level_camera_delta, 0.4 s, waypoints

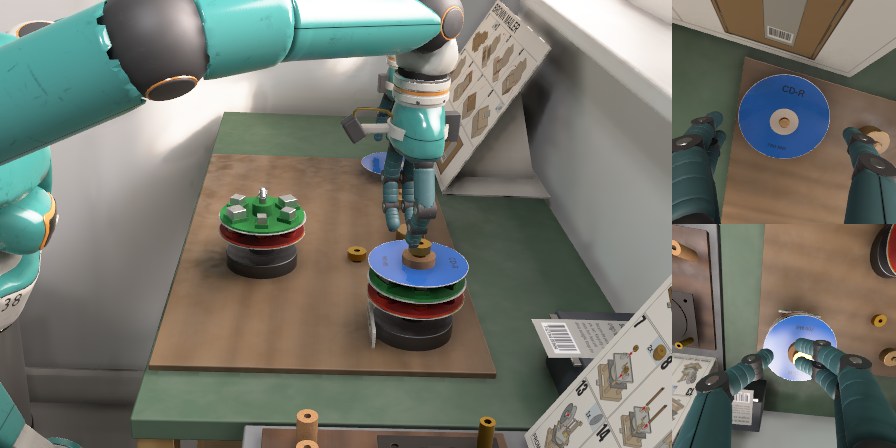R 102 402 857, 0 100 0, -22 0 98, 23, tips 0 -20 146, 12 20 146, -12 19 146. L 133 507 1409, 0 100 0, 24 0 -97, 126, tips 0 75 145, 12 -74 146, -12 -74 147. Base. Camera 567, 2 43 90, 100 -5 0

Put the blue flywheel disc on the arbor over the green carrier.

R500500500500500500501t500500500i500500501m500500500 L500529499501500500500t500501500i500500500m500501500 B500500500
